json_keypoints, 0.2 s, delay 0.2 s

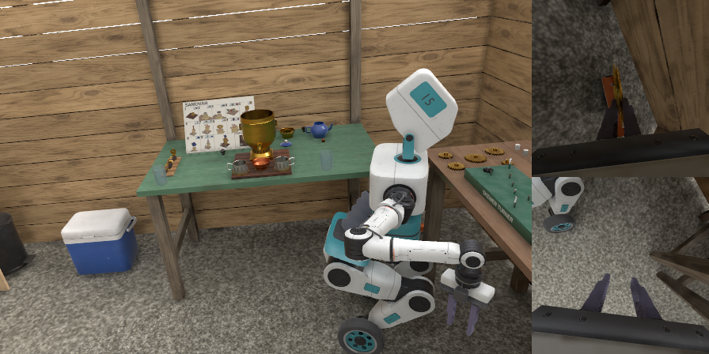R 244 -558 647, 0 0 -100, 87 -49 0, 46. L 81 788 183, 3 67 -75, 4 74 67, 11. Base. Camera 62 -1529 1619, -33 83 -45, 94 32 -10
{"right": {"points": [243.9, -557.5, 767.3, 214.9, -541.8, 647.4, 272.3, -573.9, 647.3]}, "left": {"points": [77.3, 708.1, 272.0, 82.0, 799.5, 192.9, 80.7, 776.5, 172.3]}, "base": [0.0, 0.0, 0.000]}

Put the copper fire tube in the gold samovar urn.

{"right": {"points": [243.8, -557.7, 767.2, 214.8, -542.0, 647.2, 272.2, -574.1, 647.1]}, "left": {"points": [75.3, 662.9, 283.6, 80.3, 745.3, 196.0, 79.3, 729.7, 183.5]}}
